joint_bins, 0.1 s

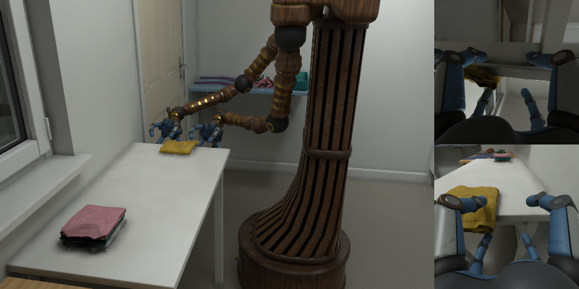R joints 39 39 -83 65 123 -57 36, 682 58 797, 1 97 -24, 70 -18 -69, 116, tips 0 -68 179, 68 0 179, 0 68 179, -68 0 179. L joints -89 20 53 72 -87 -115 60, 479 66 796, 19 95 -24, -70 -4 -71, 116, tips 0 68 179, 68 0 179, 0 -68 179, -68 0 179. Torso joints 380. Base. Camera 80 1759 1521, 17 -91 -38, -98 -18 -1

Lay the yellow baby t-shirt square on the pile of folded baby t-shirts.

128 128 128 128 128 128 128 152 128 128 128 128 128 128 128 128 128 128 128 128 128 128 128 128 128 128 128 152 128 128 128 128 128 128 128 128 128 128 128 128 128 128 128 128
